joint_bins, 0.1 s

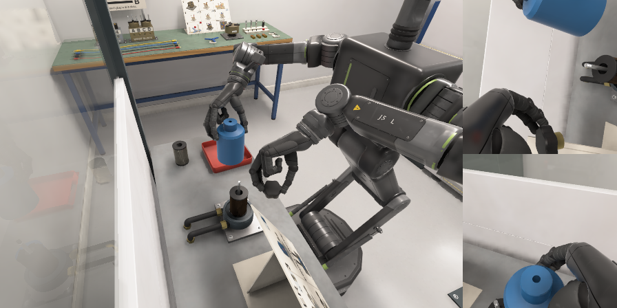R joints 79 38 -66 112 -119 67 -98, 489 -17 291, -2 56 -83, 100 4 0, 73, tips 15 3 125, 24 91 126, 6 92 125, -10 43 56, -22 42 51. L joints 112 49 -104 128 54 -78 41, 460 190 273, 29 46 -84, -84 54 0, 35, tips 15 -21 124, 24 -71 126, 7 -71 126, -10 -43 56, -22 -42 51. Torso joints 335. Base. Camera 680 515 709, -26 -70 -66, -94 34 0

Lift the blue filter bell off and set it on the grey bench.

119 135 126 133 119 123 131 156 128 128 128 128 128 128 128 128 128 128 128 128 128 128 128 128 128 128 128 128 128 128 55 128 128 128 128 128 128 128 128 128 128 128 128 128 128 128 128 128 128 128
